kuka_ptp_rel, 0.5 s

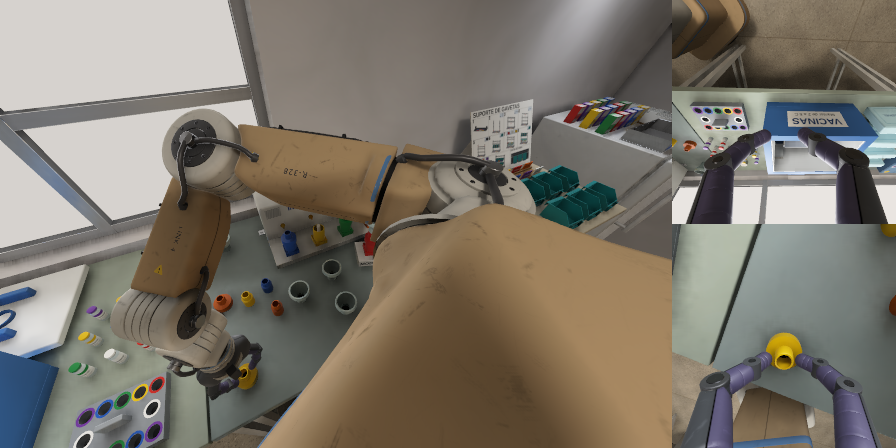R joints 96 -6 -126 104 -53 -3 -62, 284 -69 36, -1 0 -100, -20 -98 0, 26, tips 0 -22 146, 0 21 146. L joints 104 74 -94 115 -72 2 11, 411 381 221, 36 -22 -91, 52 85 0, 30, tips 0 24 146, 0 -23 146. Torso joints 559. Base. Head -61 45. Camera 57 -68 611, 33 -62 -71, -88 -48 0

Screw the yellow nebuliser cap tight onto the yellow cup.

R: PTP_REL {A1 -0.11, A2 -0.03, A3 -0.08, A4 -0.07, A5 0.05, A6 -0.07, A7 -0.04}
R: GRIP(0.0)
R: SET_thumb({thumb_x 0.0, thumb_y 14.0, thumb_z -4.8})
R: SET_index({index_x 0.0, index_y -19.8, index_z -8.2})
L: GRIP(30.3)
